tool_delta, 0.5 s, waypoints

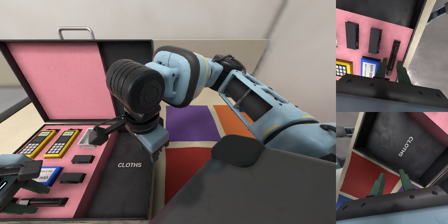R -54 298 162, -2 100 0, -70 -1 71, 40. L -317 336 59, 0 100 1, 1 1 -100, 27. Base. Head -40 42. Camera 423, 0 67 74, 100 0 0

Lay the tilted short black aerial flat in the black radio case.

R500500500 L500501516500500500500 B500500500 E501500
